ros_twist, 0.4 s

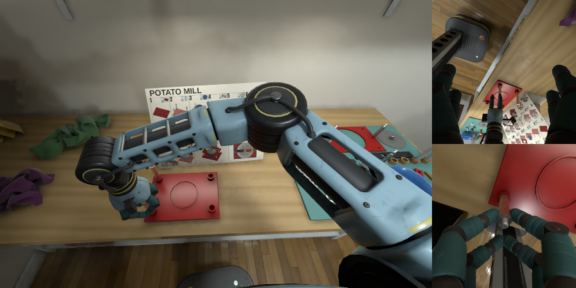R 330 155 945, -1 -2 -100, 26 -97 2, 9, tips 19 -12 131, 19 13 131, -19 4 128, -19 -6 128. L 247 473 1162, 8 -22 -97, 93 36 0, 112, tips 19 66 131, 19 -66 131, -19 -66 131, -19 66 131. Base. Camera 128 -10 1412, 64 -11 -76, -16 -99 0

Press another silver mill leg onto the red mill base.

right_twist: {linear: {x: -0.001, y: -0.002, z: 0.001}, angular: {x: 0.01, y: 0.02, z: 0.00}}
right_gripper: {position: 0.000}
right_thumb: {thumb_x: -0.001, thumb_y: 0.015, thumb_z: -0.013}
right_index: {index_x: 0.008, index_y: -0.008, index_z: -0.007}
right_middle: {middle_x: 0.000, middle_y: -0.013, middle_z: -0.012}
right_ring: {ring_x: 0.000, ring_y: 0.012, ring_z: -0.013}
left_twist: {linear: {x: -0.001, y: 0.000, z: 0.000}, angular: {x: 0.00, y: 0.00, z: 0.00}}
left_gripper: {position: 0.112}
left_thumb: {thumb_x: 0.000, thumb_y: 0.000, thumb_z: 0.000}
left_index: {index_x: 0.000, index_y: 0.000, index_z: 0.000}
left_middle: {middle_x: 0.000, middle_y: 0.000, middle_z: 0.000}
left_ring: {ring_x: 0.000, ring_y: 0.000, ring_z: 0.000}
cmd_vel: {linear: {x: 0.000, y: 0.000}, angular: {z: 0.000}}
